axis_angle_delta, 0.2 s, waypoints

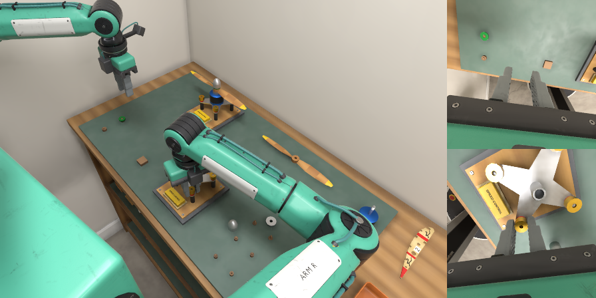R 435 39 89, 0 0 -100, 91 -41 0, 19. L 520 358 217, 0 0 -100, -15 -99 0, 29. Base. Camera 109 -305 769, 54 40 -74, 61 -79 1

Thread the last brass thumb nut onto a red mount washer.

right position: -0.1 0.1 -0.1; rotation: 0.00 0.00 -1.00 29.5; gripper: 0.0
left position: 0.0 0.0 0.0
base: 0.0 0.0 0.0
